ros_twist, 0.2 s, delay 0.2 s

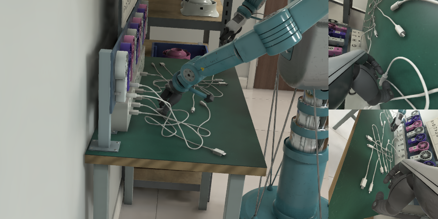R 328 -325 100, 34 -20 -92, 51 86 0, 15, tips 18 26 106, 17 68 108, 7 43 74. L 545 241 11, 49 9 -87, -18 98 0, 11, tips 18 -29 106, 17 -66 107, 6 -43 74. Base. Camera 453 1626 605, 5 -92 -39, -99 -8 6

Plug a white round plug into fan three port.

right_twist: {linear: {x: 0.000, y: 0.000, z: 0.000}, angular: {x: 0.00, y: 0.00, z: 0.00}}
right_gripper: {position: 0.015}
right_thumb: {thumb_x: 0.000, thumb_y: 0.000, thumb_z: 0.000}
right_index: {index_x: 0.000, index_y: 0.000, index_z: 0.000}
right_middle: {middle_x: 0.000, middle_y: 0.000, middle_z: 0.000}
left_twist: {linear: {x: 0.000, y: 0.000, z: 0.000}, angular: {x: 0.00, y: 0.00, z: 0.00}}
left_gripper: {position: 0.003}
left_thumb: {thumb_x: 0.000, thumb_y: 0.000, thumb_z: 0.000}
left_index: {index_x: 0.000, index_y: 0.013, index_z: 0.001}
left_middle: {middle_x: 0.000, middle_y: 0.000, middle_z: 0.000}
cmd_vel: {linear: {x: 0.000, y: 0.000}, angular: {z: 0.00}}
